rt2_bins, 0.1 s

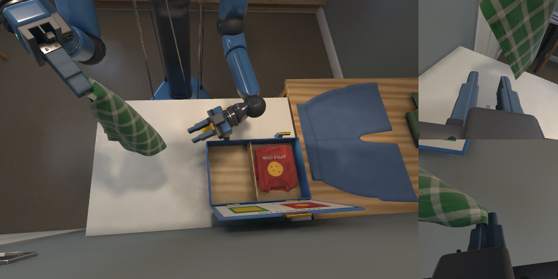R 540 -119 614, 71 56 -43, 20 43 88, 2. L 514 75 273, 34 -91 -24, -94 -34 0, 27. Base. Camera 751 64 947, -31 9 -95, 6 100 7

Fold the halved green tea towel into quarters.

0 127 129 129 128 128 138 255 128 128 128 128 128 128 183 128 128 128
